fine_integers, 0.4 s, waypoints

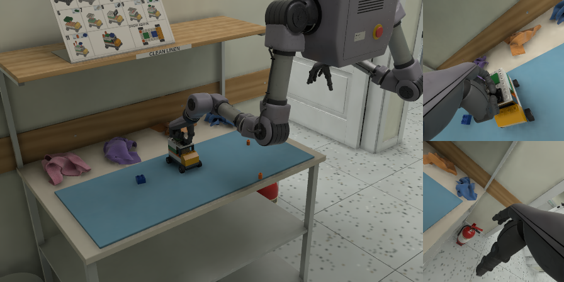R 331 -310 238, 0 0 -100, 100 0 0, 96, tips 15 -12 123, 26 105 124, 5 106 125, -16 106 122, -40 102 103. L 436 344 117, 0 0 -100, -98 -18 0, 0, tips 15 -37 107, 22 -55 108, 5 -44 74, -11 -40 66, -27 -38 60. Base. Camera -940 1237 935, 72 -54 -44, -60 -80 -1
33070,-30956,23796,-22196,-22224,65,9600,1503,-1206,12306,2592,10542,12444,500,10632,12532,-1610,10618,12174,-3972,10202,10319,43605,34385,11730,24068,-20155,51,0,1539,-3690,10716,2167,-5545,10775,500,-4366,7442,-1130,-4006,6608,-2715,-3811,5968,0,0,0

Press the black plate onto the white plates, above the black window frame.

32981,-31039,23810,-22196,-22224,81,9600,1499,-1201,12307,2592,10539,12445,500,10631,12533,-1610,10615,12175,-3972,10200,10320,43505,34404,11452,24033,-20120,-97,0,1664,-4476,10442,2067,-4935,10562,500,-4366,7142,-1130,-4006,6308,-2715,-3812,5634,5,15,-1
